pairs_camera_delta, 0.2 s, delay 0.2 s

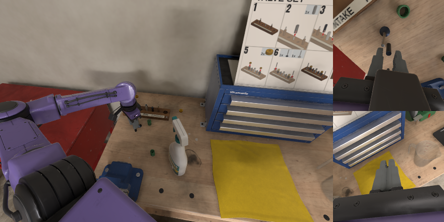R 422 88 290, 38 -7 92, 87 37 -33, 4. L -160 64 760, 0 67 74, 63 57 -52, 24. Base. Head 35 48. Camera 1546, 0 -67 -74

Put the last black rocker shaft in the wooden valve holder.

R: position x=+0 y=+0 z=+0 grip=-1 | L: position x=+0 y=+12 z=+13 rotation rx=+0.2 ry=+0.2 rz=+0.0 | base forward=+0 left=+0 turn_left=+0.0 | head pan=-0.1 tilt=+0.0
